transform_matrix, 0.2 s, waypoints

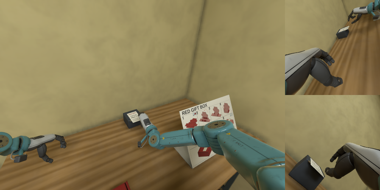R 693 -327 123, 82 -18 -55, 55 0 83, 12, tips 16 27 123, 16 66 124, 6 43 73. L 658 131 126, -4 -19 -98, -74 67 -10, 56, tips 15 -11 125, 21 -82 126, 4 -82 125. Base. Head -29 27. Camera 148 -44 614, 78 -43 -46, -48 -88 0
right matrix: 0.150 0.554 0.819 0.693 0.984 0.000 -0.180 -0.327 -0.100 0.832 -0.545 0.123; gripper: 0.012; thumb: 0.016 0.027 0.123; index: 0.016 0.066 0.124; middle: 0.006 0.043 0.073
left matrix: -0.671 -0.740 -0.036 0.658 -0.723 0.665 -0.187 0.131 0.162 -0.099 -0.982 0.126; gripper: 0.056; thumb: 0.015 -0.011 0.125; index: 0.021 -0.082 0.126; middle: 0.004 -0.082 0.125
base: 0.000 0.000 0.000
head: -0.501 0.476

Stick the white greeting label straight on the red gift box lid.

right matrix: 0.151 0.554 0.818 0.707 0.983 -0.001 -0.181 -0.326 -0.100 0.832 -0.545 0.091; gripper: 0.008; thumb: 0.016 0.030 0.123; index: 0.016 0.065 0.124; middle: 0.006 0.043 0.074
left matrix: -0.672 -0.740 -0.036 0.657 -0.723 0.665 -0.187 0.131 0.163 -0.100 -0.982 0.126; index: 0.021 -0.081 0.126
head: -0.499 0.477
